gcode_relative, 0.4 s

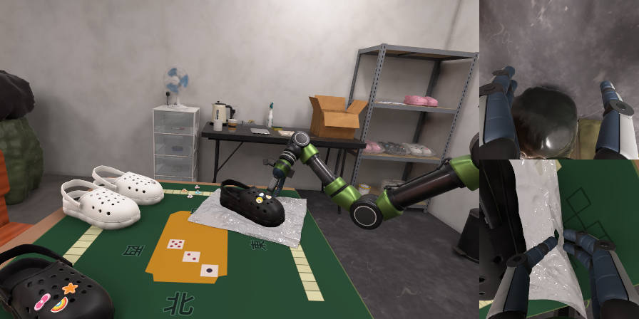R 594 -517 777, 28 4 -96, -49 -85 -18, 8, tips 0 -12 146, 12 14 147, -12 13 147. L 564 220 372, 20 0 -98, -98 0 -20, 126, tips 0 75 145, 12 -74 147, -12 -74 147. Camera 777 384 1192, -6 -95 -29, -100 3 8

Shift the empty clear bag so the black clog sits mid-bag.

T1 G91 G1 X-2.0 Y-5.0 Z-1.6 A-0.6 B0.4 C0.0 S0.0
T1 M100 (thumb) 0.0 6.8 0.0
T1 M100 (index) 0.0 -6.4 0.2
T1 M100 (middle) 0.0 -5.7 -0.7
